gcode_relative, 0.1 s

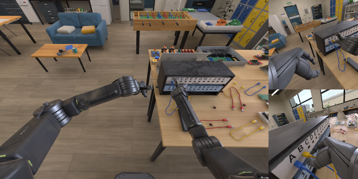R 687 -326 177, 81 14 -57, 17 -98 0, 9, tips 13 24 104, 13 55 105, 6 36 61, -8 34 54, -18 32 48. L 508 -68 288, -3 -44 -90, -100 6 0, 11, tips 13 -23 104, 13 -56 105, 5 -37 62, -9 -34 55, -18 -33 49. Base. Head 0 48. Camera 134 -1 742, 67 0 -75, 0 -100 0

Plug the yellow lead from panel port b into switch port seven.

T1 G91 G1 X0.0 Y0.0 Z0.0 A0.0 B0.0 C0.0 S11.4
T1 M100 (little) -0.3 0.1 1.1
T2 G91 G1 X0.0 Y0.0 Z0.0 A0.0 B0.0 C0.0 S10.9
